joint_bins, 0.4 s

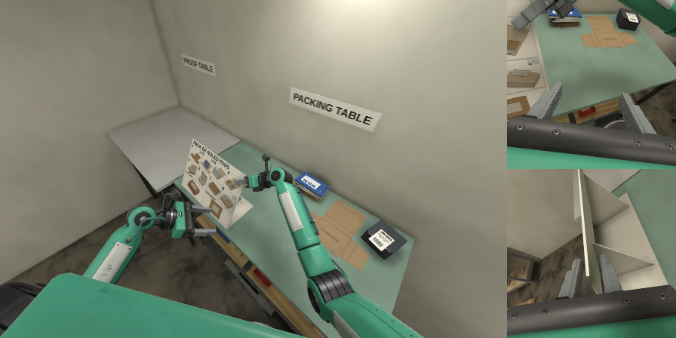R joints 31 -12 -24 70 50 -64 159, 653 190 1129, 20 85 -49, 74 -46 -50, 26. L joints -17 31 9 128 -105 69 -44, 428 239 1156, 42 -73 -54, -85 -52 5, 83. Torso joints 931. Base. Camera 135 20 1726, 71 15 -69, 21 -98 0

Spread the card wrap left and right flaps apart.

128 128 128 128 128 128 128 65 128 128 128 128 128 128 128 10 128 128 128 128
